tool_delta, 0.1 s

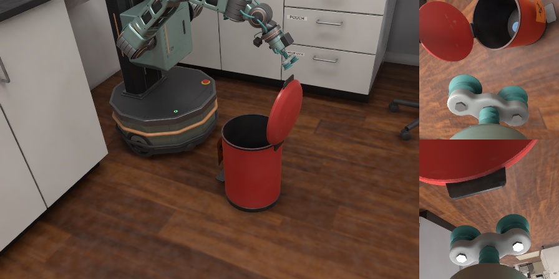R 228 611 1207, 51 79 -33, 57 -3 82, 40. L 35 565 1577, 24 78 -58, -22 63 75, 40. Camera 1279, -4 60 80, 100 7 0

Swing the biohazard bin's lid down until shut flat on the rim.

R463501539500499500500 L500500500500500500500
